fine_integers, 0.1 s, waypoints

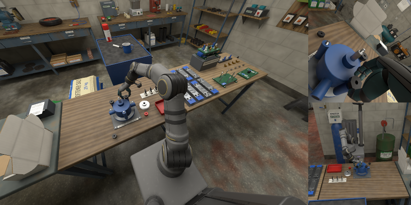R 527 84 132, 0 -1 -100, 14 99 -1, 30, tips 12 18 104, 21 60 106, 5 60 105. Base. Camera 9 124 659, 56 -28 -78, -45 -89 0
52703,8441,13182,-2205,-31321,110,2962,1223,1768,10410,2081,5983,10590,473,5997,10480,0,0,0

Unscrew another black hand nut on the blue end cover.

52586,8359,13265,-11514,-29192,101,3939,1235,1361,10416,1981,6583,10490,471,6571,10477,-35,-78,-1
